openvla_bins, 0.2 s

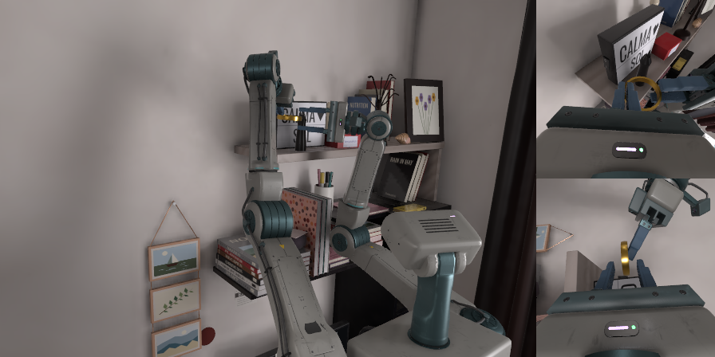R 97 -169 1137, -98 -11 16, 7 -98 -20, 40. L 31 -188 1146, 21 35 91, 95 14 -27, 3. Camera 1985, 2 -98 -20

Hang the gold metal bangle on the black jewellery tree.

128 128 128 128 128 128 92 128 128 128 128 128 128 0
